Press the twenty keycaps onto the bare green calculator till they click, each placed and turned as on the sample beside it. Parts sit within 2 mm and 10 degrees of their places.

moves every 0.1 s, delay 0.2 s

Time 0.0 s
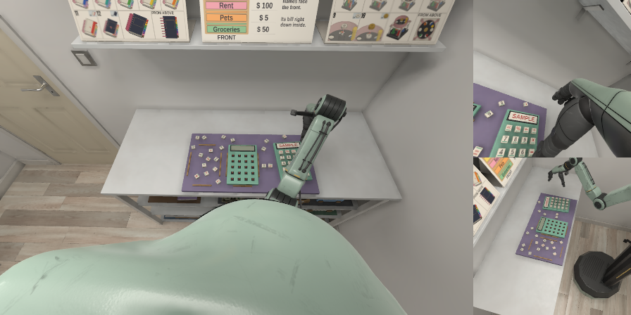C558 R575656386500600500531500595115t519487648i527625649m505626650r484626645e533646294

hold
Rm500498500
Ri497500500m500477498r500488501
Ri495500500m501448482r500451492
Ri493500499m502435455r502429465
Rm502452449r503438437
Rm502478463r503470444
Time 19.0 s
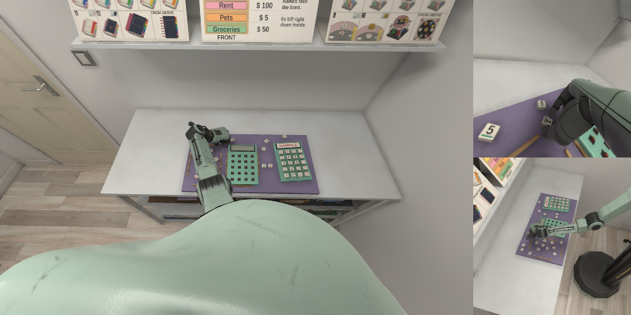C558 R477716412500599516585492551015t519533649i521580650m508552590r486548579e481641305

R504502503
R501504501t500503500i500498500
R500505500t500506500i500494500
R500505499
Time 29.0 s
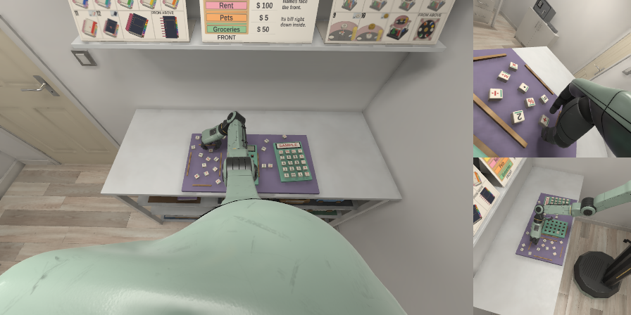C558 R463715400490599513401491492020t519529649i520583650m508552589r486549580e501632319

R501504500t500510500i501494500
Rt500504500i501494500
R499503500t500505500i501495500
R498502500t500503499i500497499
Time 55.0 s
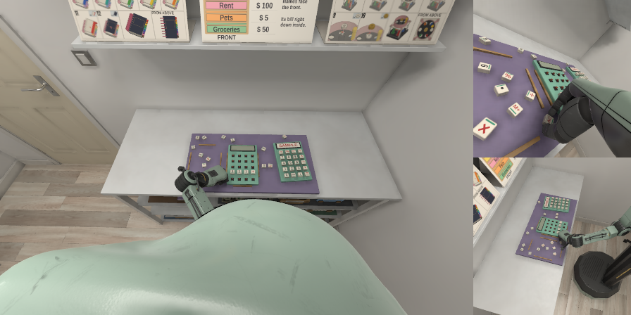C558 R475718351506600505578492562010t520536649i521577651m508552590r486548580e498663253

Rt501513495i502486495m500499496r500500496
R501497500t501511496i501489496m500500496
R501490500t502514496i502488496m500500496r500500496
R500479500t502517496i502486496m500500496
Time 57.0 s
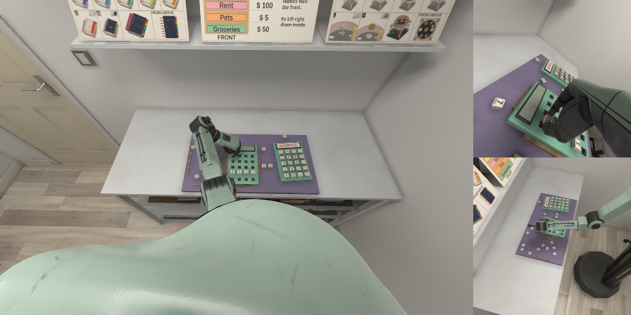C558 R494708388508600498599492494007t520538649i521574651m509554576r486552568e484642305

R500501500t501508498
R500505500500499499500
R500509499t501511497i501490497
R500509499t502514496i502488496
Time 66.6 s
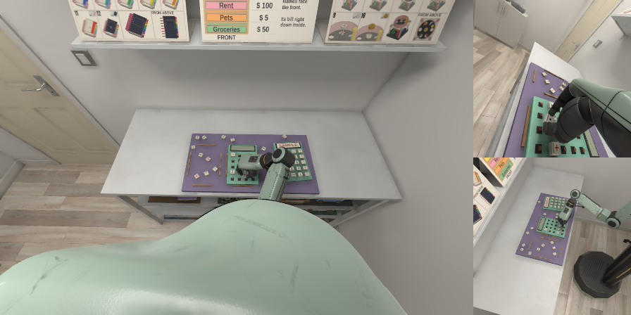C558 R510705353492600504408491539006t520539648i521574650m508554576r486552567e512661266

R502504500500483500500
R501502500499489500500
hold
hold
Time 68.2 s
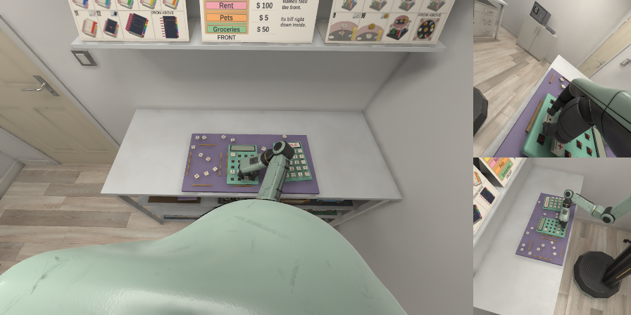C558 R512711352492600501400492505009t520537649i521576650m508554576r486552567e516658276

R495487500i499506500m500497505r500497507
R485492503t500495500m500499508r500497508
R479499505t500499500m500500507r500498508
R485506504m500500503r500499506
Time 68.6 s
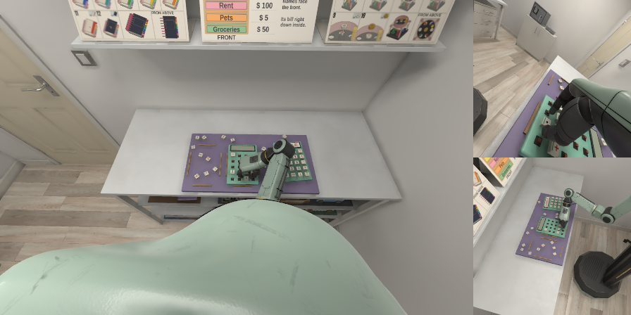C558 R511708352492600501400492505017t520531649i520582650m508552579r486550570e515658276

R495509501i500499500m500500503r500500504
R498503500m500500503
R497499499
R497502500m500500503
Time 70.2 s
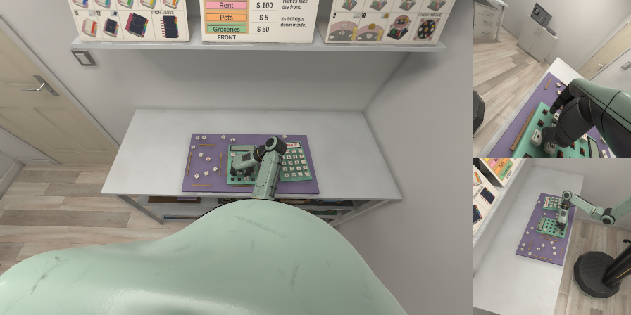C558 R503706354492600501400492500020t519529649i520583650m508553589r486549579e513658277

R459499515502483501500
R460499514502484501500
R470498510502484501500
R482498506502485502500
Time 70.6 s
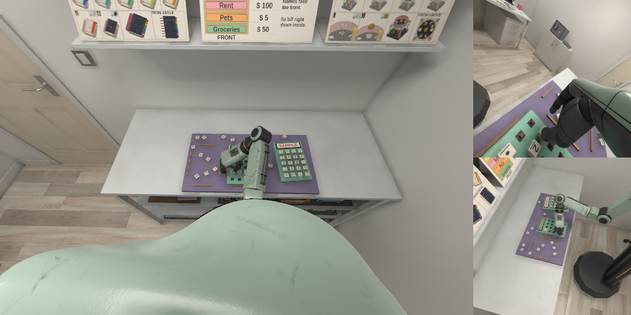C558 R491705359492600502403492478021t519528649i520584650m508553590r486549579e509655286

R492499502502491502500
hold
R500500500500500500500
hold
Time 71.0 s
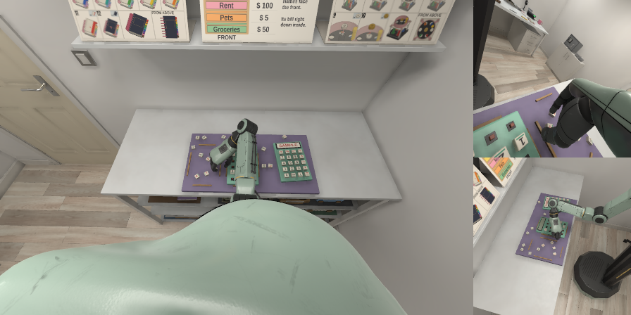C558 R479704363489599503411492455021t519528649i520584650m508553590r486549579e506651294

R500500500 B501500500
B509500500
R501500500 B522500500
B534500500
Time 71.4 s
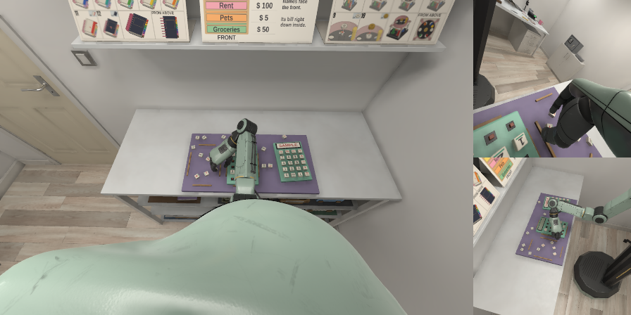C558 R479704363489599503411492455021t519528649i520584650m508553590r486549579e506651294

B539500500
B535500500
B525500500
hold
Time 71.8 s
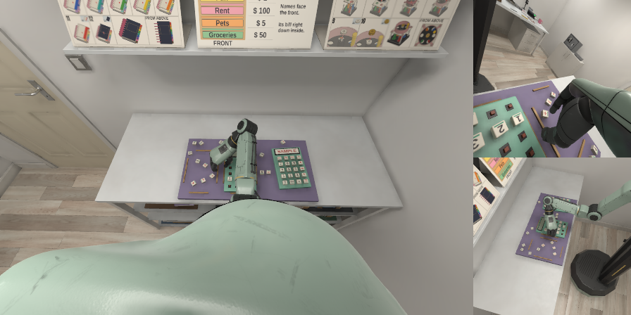C558 R479704363489599503411492455021t519528649i520584650m508553590r486549579e507651297

hold
hold
hold
hold
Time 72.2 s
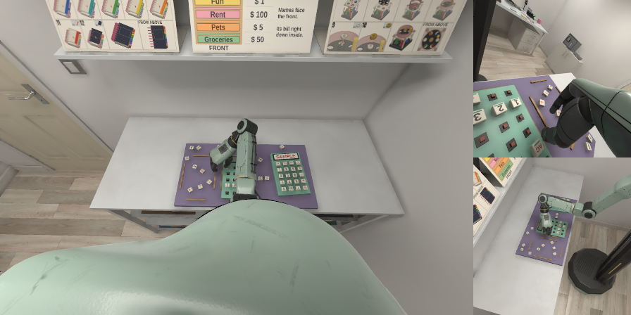C558 R479704363489599502411491455021t519528649i520584650m508553590r486549579e506651294

hold
hold
hold
R493500501501493501500
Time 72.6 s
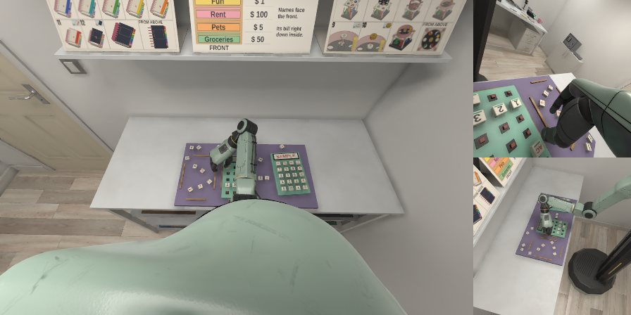C558 R479704362489599502411491455021t519528649i520584650m508553590r486549579e505651293

R485502506502486501500
R474501511502483501500
R464500513501483501500
R459499513501484501500
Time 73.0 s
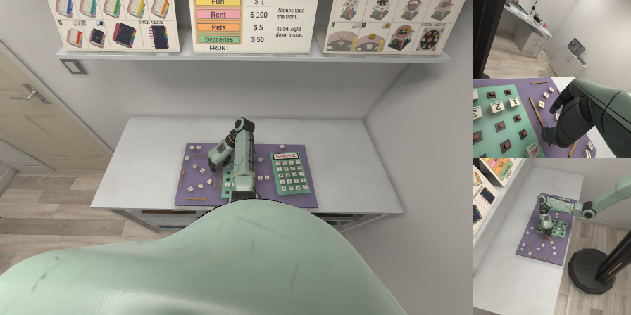C558 R476704364488599503416492446021t519528649i520584650m508553590r486549579e504649298

R461501512502485501500
R472508510502486502500
R483515507502487502500
R491514504501490502500
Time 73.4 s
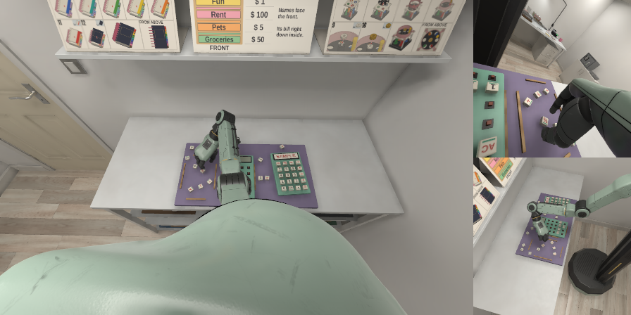C558 R460705369486599501432492427021t519528649i520584650m508553590r486549579e495640310

R496506501501495501500
hold
hold
hold
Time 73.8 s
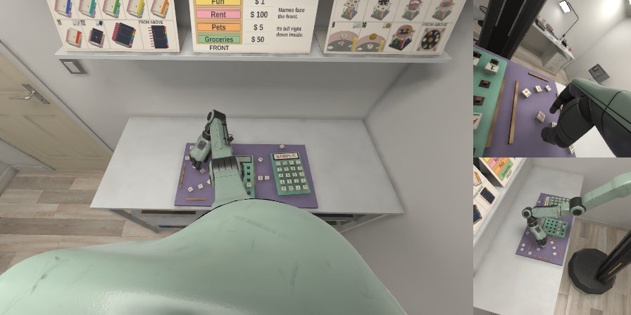C558 R454710371484599500444491417021t519528649i520584650m508553590r486549579e490632318

R500506494
R499513488t501501500i500499500
R499515489
R499514495t500502500i500498500
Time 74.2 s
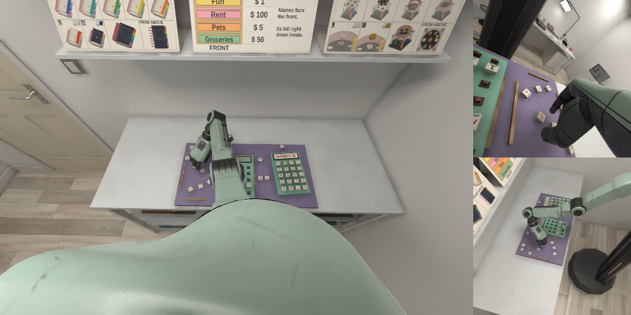C558 R454711370484599501444492417021t519528649i520584650m508553590r486549579e491634316

R499512498t500505500i500495500
R499508500t500508500i501491500
R500504500t500510500i500494500
Rt499504500i500494500
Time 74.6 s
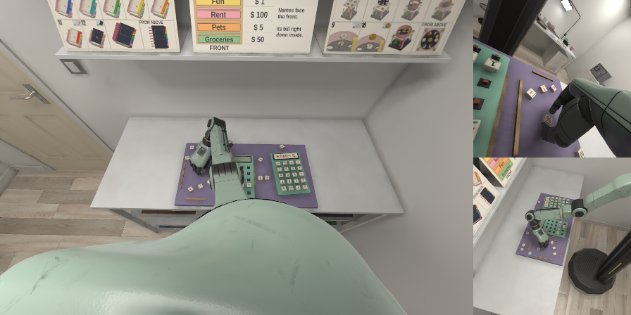C558 R454717367484599501444492417018t520530649i520582650m508552590r486549579e490635315

Rt499505500i500496500
R499502498t500504499i500497499
R499498499t501510498i501492498m500500498r500500499
R499492499t501516496i502488496m501500496r500500496
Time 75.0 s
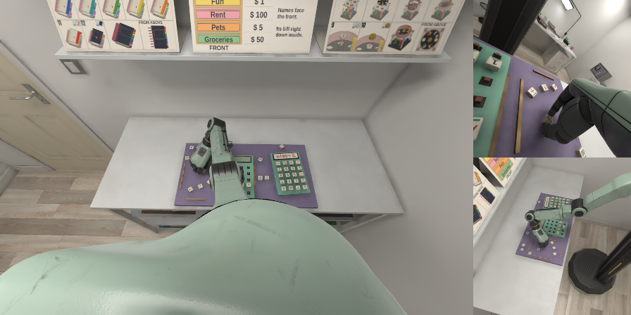C558 R454718367484599502444492417010t519534649i521575651m507553590r486549579e490635315

R499479500t501516495i502486495
R500471499499501500500t501510497i502491497m500500496r500500496
R501475499499508500500t501508498i501493498m500500496r500500497
R502484500499515500500t502510497i502490497m500500496r500500497
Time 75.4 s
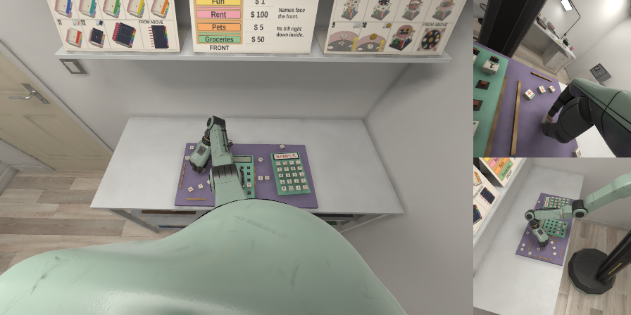C558 R454713367484599501444492417007t519537649i521573650m508553587r486549576e491637313

R503493499500518501500t502512497i502488497m500500496r500501497
R504497500500519501500t502514496i502487496m500500496r500501497
R506499499500519500500t502515496i502485495m500500496r500501497
R507499500500519500500m500500497r500501497
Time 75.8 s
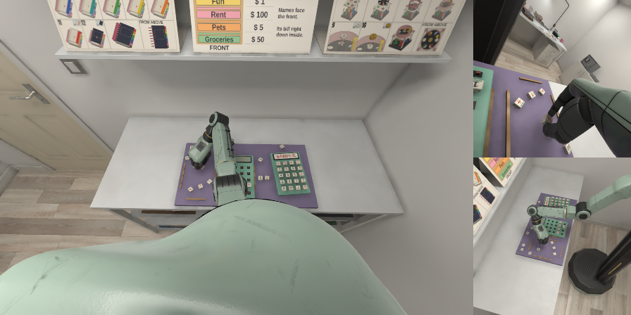C558 R454705367484599504430492429007t519537649i522573650m508553582r486549573e494643306

R508499500500519501500i502486495m500500497r500501497
R509499500500519500500m500501497r500501498
R511499500500519500500
R512499500500519500500
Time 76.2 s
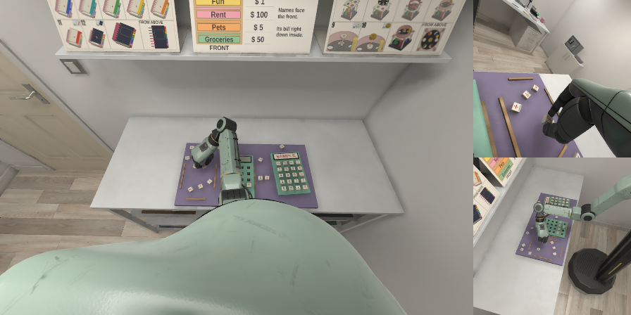C558 R457705367486599508412491453007t519537649i522572650m508553578r486550569e498650296

R513499500500518500500
R514500501501518500500
R515500501501519500500
R516500501500519500500
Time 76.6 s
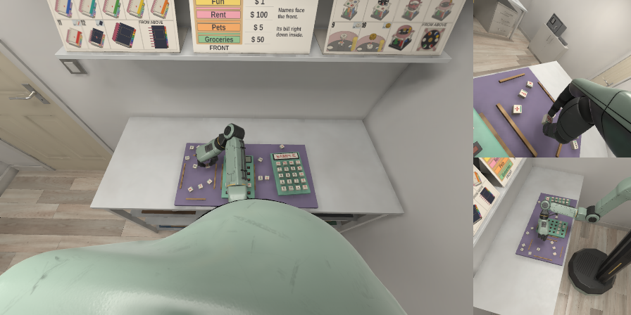C558 R462704367489599511403491477007t519537649i522572650m508554576r486551568e501655287

R516500501500518500500
R516500501500518500500
R516500501501519500500
R516500501501519500500
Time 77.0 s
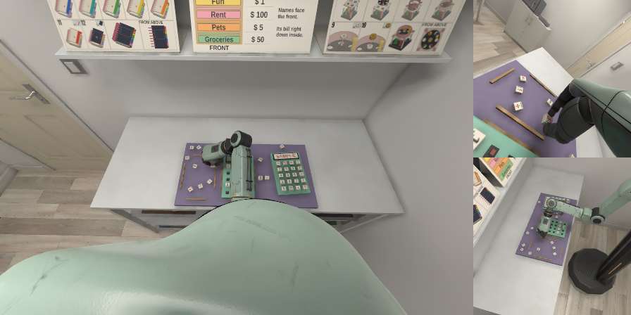C558 R469704368493599514401491509007t519537649i522572650m508554576r486551568e503659277

R515500500500518500500
R516500501500518499500
R516500502501519499500
R516500501501519500500
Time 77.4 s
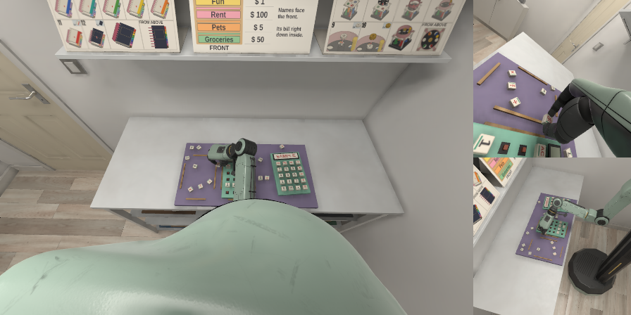C558 R476704369496599516406491534007t519537649i522572650m508554576r486551568e504661268

R516500501500519500500
R515501501500518500500
R515501501500518499500
R514501501500519499500
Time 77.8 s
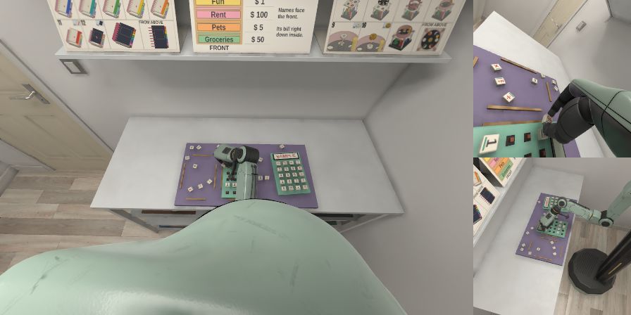C558 R484704369501599516422491562007t519537649i522572650m508554576r486551568e504663261

R513501501501519500500
R512501501501518499500
R510501501500518499500
R509501501500519500500
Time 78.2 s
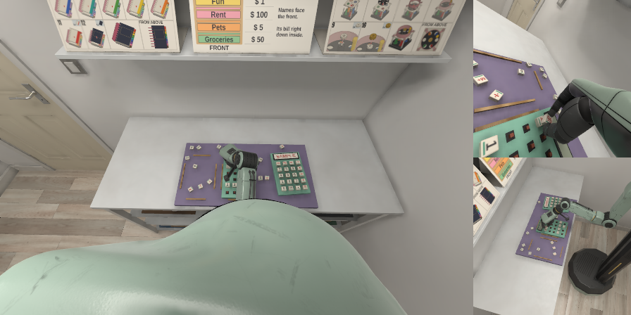C558 R491704370506599515443491582007t519537649i522572650m508554576r486551568e504663254

R508501501501519500500
R506502501500519499500
R505504501500518499500
R504505501500518499500
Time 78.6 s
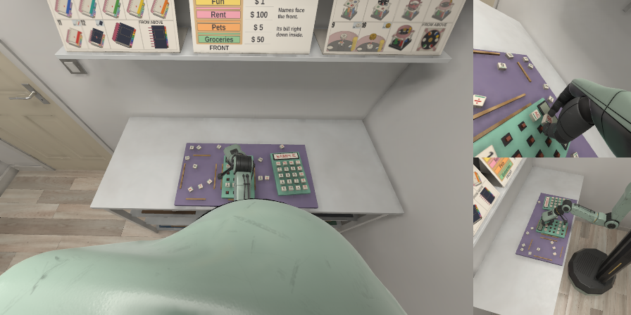C558 R495705370510599513469491595007t519537649i522572650m508554576r486551568e503664251

R502506500500519500500
R501505501500517500500
R500502500500510499500
R500500500
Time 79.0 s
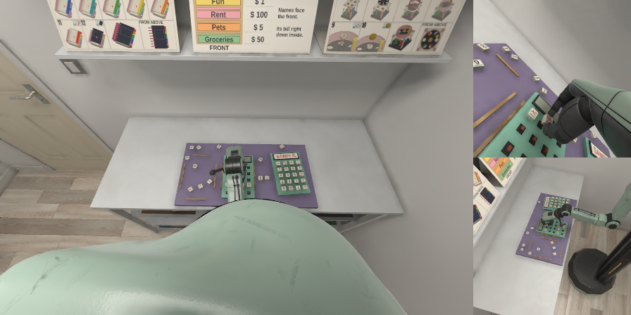C558 R497707370513599509497491600007t519537649i522572650m508554576r486551568e502664250

Rt503513496i502489496r500501499
R500500500500500500500t502509498i500493498
R500500500t502507499i500495499r500501500
R500501500i500494499m500500501r500500501
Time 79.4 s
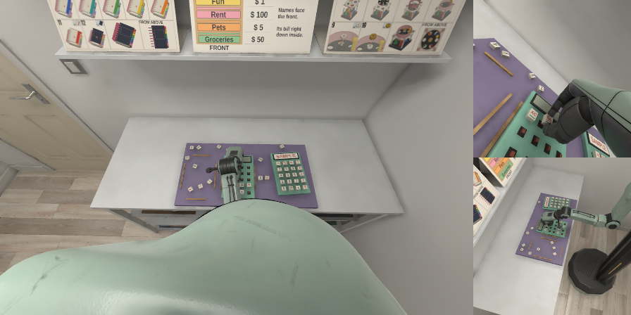C558 R497708370515599508506491599007t519537649i522572650m508554576r486551568e502664251

R500505500
R501509499500501500500t501506498
R501509499
R500507500t500504499i501495499m500500501
